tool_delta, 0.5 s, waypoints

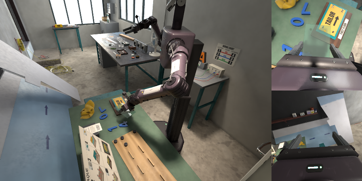R -95 290 1403, -93 29 -21, -22 2 98, 110. L -77 772 848, -41 82 39, 69 0 72, 95. Base. Camera 878, 1 57 82, 100 -2 0

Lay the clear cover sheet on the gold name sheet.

R500500500 L589553562479500530490 B500500500
